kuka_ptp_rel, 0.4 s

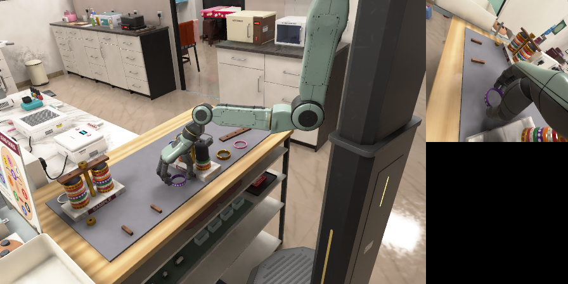R joints -42 -3 96 19 -61 -32, 373 364 43, 0 1 -100, 35 94 1, 54, tips 20 18 149, 27 91 150, 5 91 150, -16 84 146. Torso joints 803. Base. Camera -454 750 723, 71 -48 -51, -59 -80 -7

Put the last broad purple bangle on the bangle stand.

PTP_REL {A1 4.52, A2 1.75, A3 11.97, A4 5.96, A5 -18.08, A6 -9.25}
GRIP(38.8)
